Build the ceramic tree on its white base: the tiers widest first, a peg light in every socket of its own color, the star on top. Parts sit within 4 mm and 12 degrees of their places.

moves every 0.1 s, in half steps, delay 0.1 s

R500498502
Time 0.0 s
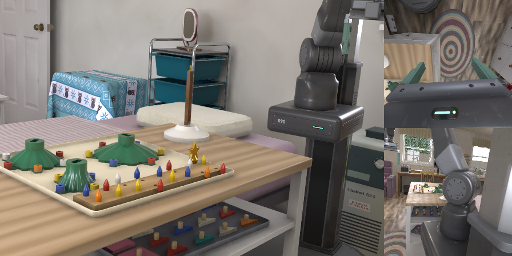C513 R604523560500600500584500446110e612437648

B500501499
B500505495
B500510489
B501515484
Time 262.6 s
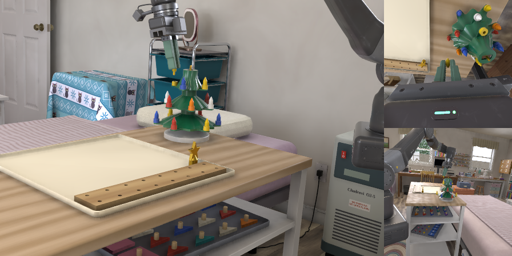C513 R487539589522597488546501589010e564465594

R496500591500490500500
R505524577500492500500
R513538544502494500500
R516540512
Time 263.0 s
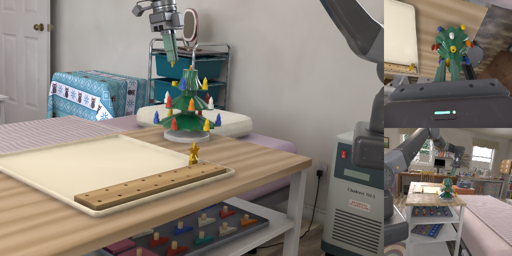C513 R485538610523597490539501592010e563466603

R511526496
hold
hold
R500514498
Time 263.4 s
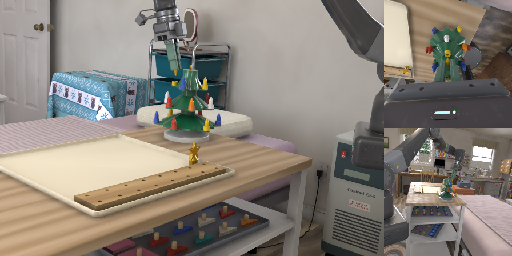C513 R488544612522597491538500592010e563465604

R498526498
R499522496
R501510496
R502506498500500500500
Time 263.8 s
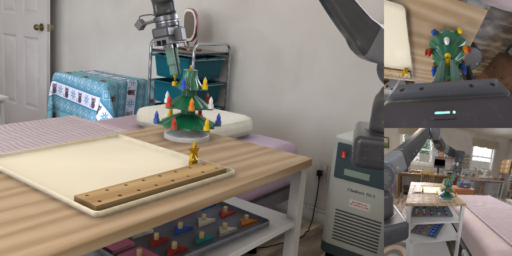C513 R487547612523597491538500592010e562466604

R500506498
R500506498
R501506496
R501506496
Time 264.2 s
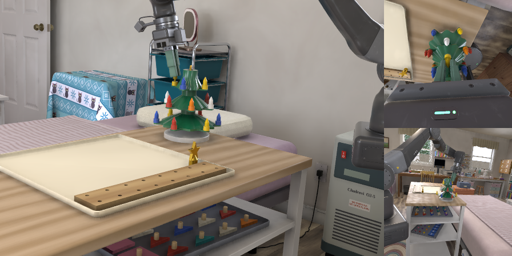C513 R487548612523597491538500592010e562466604

R500508498
R500508498
hold
hold
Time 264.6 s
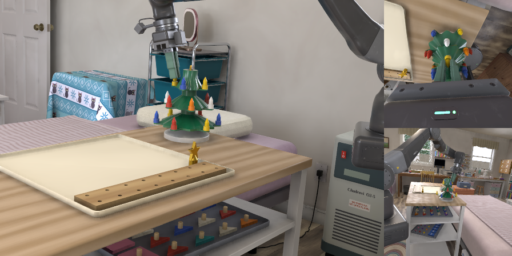C513 R487550612523597491538500592010e562467604

R502502498
hold
hold
R501502496
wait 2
R503500497
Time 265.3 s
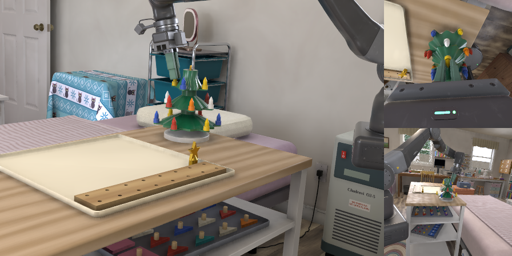C513 R487550612523597491538500592010e562467604

hold
hold
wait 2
R501502496
hold
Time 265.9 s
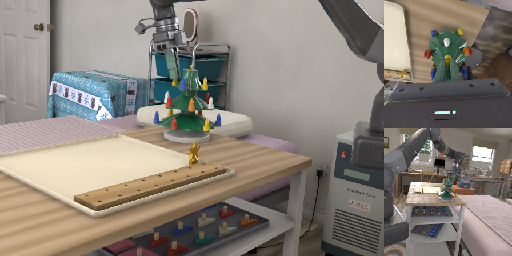C513 R488550612523597491538500592010e562467604

hold
hold
R502502498500500500512
hold
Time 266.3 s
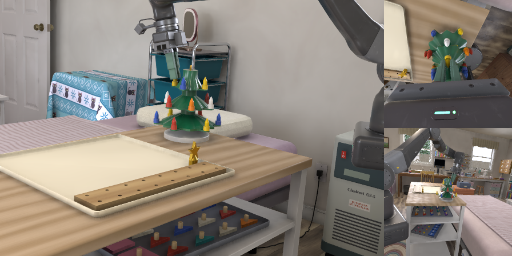C513 R487550611523597491538500592010e562467604

hold
hold
hold
hold
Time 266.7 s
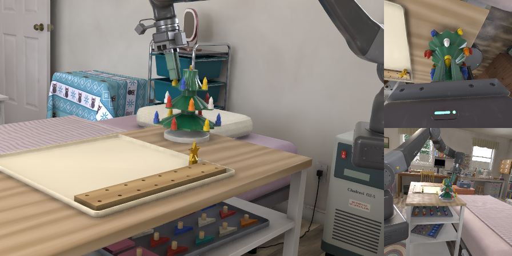C513 R488550612522597491538500592022e562467604

R498492498
R494476499
R491454496500504500500
R486434489500510500500
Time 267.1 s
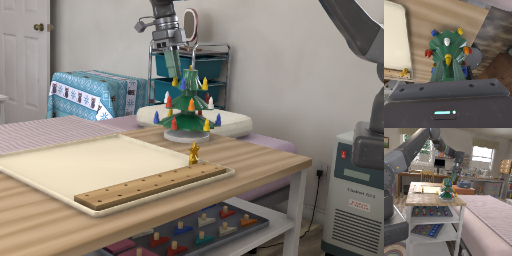C513 R487548612523597491538500592022e562466604

R488438473500518500500
R496464454500528500500
R505492444500534500500
R509508441500536500500
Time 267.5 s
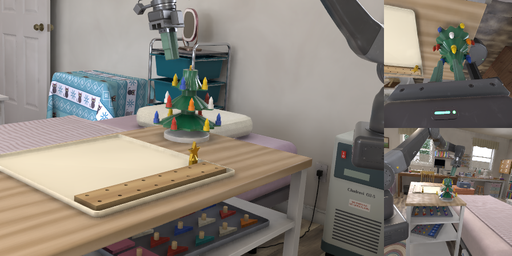C513 R485536606521597487551500586022e563465602

R512518439500536500504
R511520441500536500500
R513520441500536500500
R513524441500536500500
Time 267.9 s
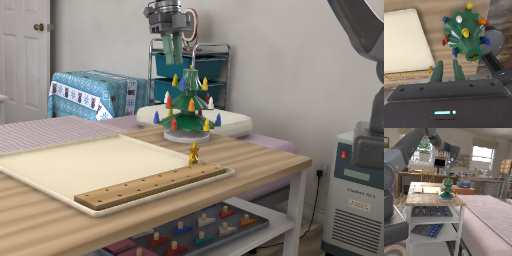C513 R487539593517597482573500569022e567461598

R513524441500536500500
R515524444500536500500
R515526444500536500500
R513526443500536500500
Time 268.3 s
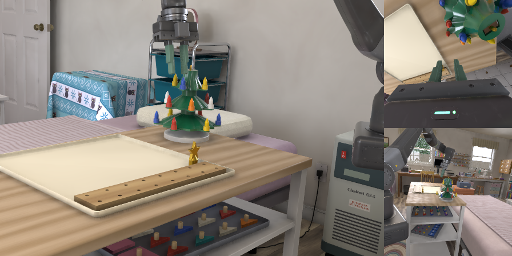C513 R490544581511597478589500546026e571458593

R513526441500536500500
R515526444500536500500
R515526444500536500500
R515526444500534500500
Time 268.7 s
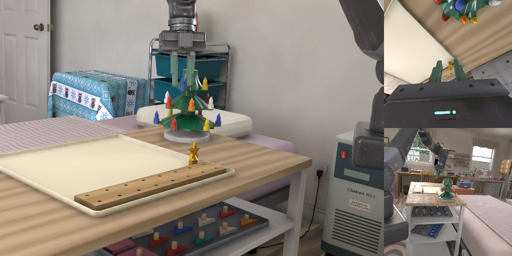C513 R493549569505597476598500519026e574456588

R513526443500534502500
R513526443500536502500
R515528444500536500500
R514530446500536500500
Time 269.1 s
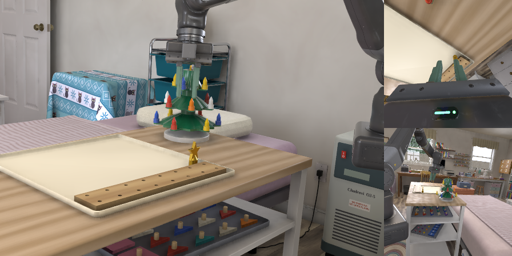C513 R495554558499597475600500496026e577455583

R514532446500536500500
R515532444500536500500
R514536446500536500500
R512538447500534500500
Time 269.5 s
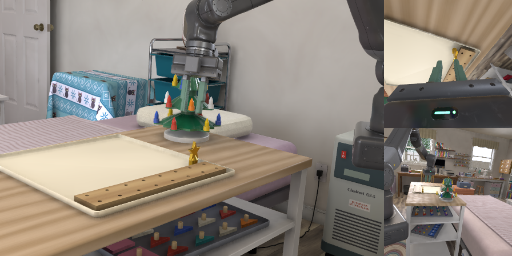C513 R499561545491597477594500465026e579456576

R512540456500528500500
R510540467500520500500
R504528480500512500500
R502514492
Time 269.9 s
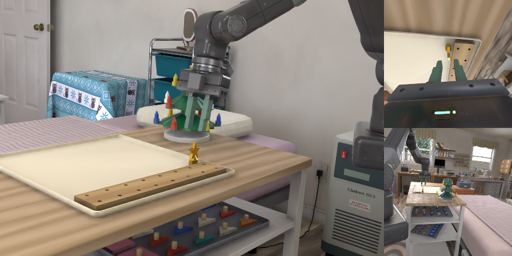C513 R501570536487597479584500446026e580459569

hold
hold
hold
hold
R500514498
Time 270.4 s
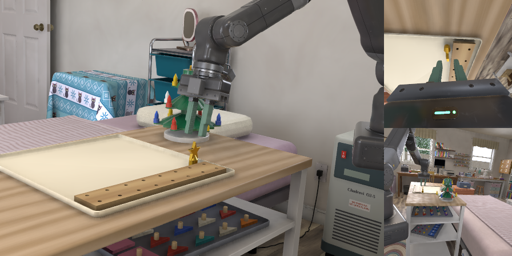C513 R502571535486597479583500444026e579460568

R500526498
R500532498
R501532496500502500500
R501532496
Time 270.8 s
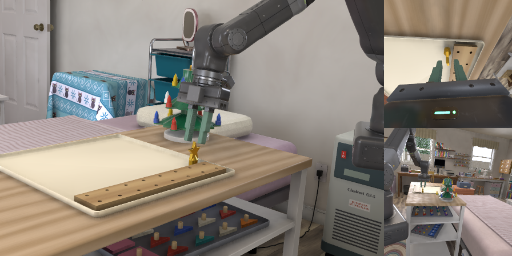C513 R501576535486597479583500444026e578462568

R500528498
R500520498
R500514498502500500480
R500510498
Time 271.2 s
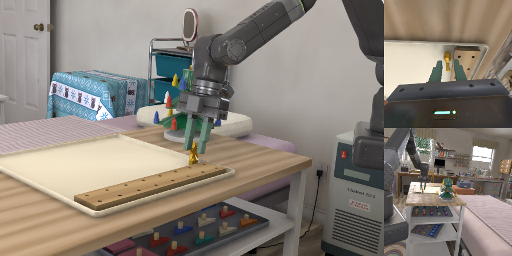C513 R502581535486597479582500443026e576464566

hold
R500504498
hold
hold
hold
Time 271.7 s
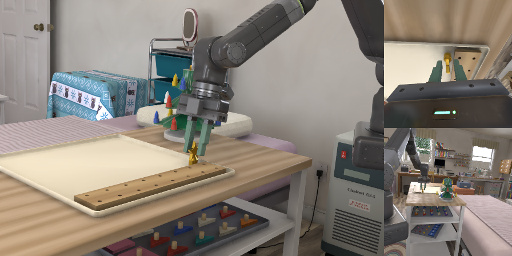C513 R501582535486597480582500443026e575465566

hold
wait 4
R500500498
hold
hold
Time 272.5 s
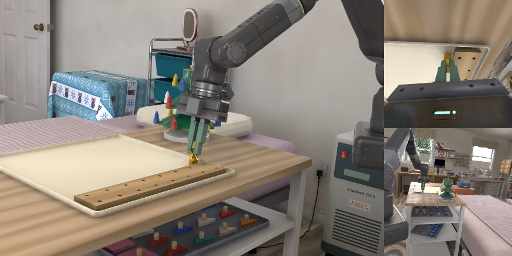C513 R501582535486597480582500443006e575465566

hold
R500484500
R501464504
R500442518500498500500
R499428533500496500500
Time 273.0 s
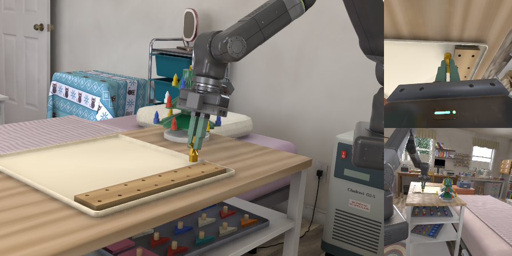C513 R501578536486597480582500443006e577463567

R497424549500496500500
R498428563500496500500
R496434571500496500500
R497440575500494500500
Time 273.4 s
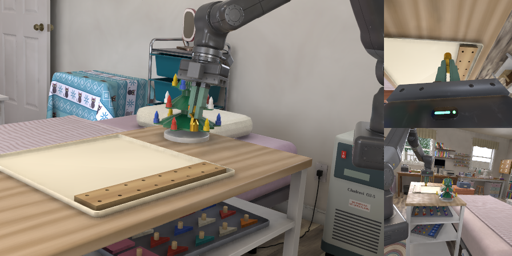C513 R501562547486597479584500446006e582453576

R497444577500494500500
R496446579502494500500
R496446579502494500500
R496446581500494498500
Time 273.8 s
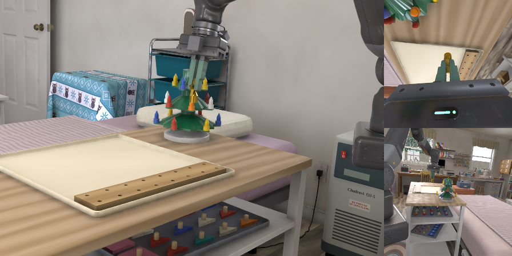C513 R500548565487597478586500450006e587447587

R496448581500494498500
R496448581502494500500
R498450582502496500500
R497452584500496500500
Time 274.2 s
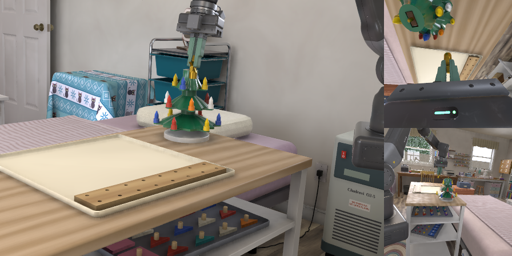C513 R499536583488597478589500454006e590443596

R495458583500494500500
R497466577502494500500
R497484557502496500500
R498504534500498500500
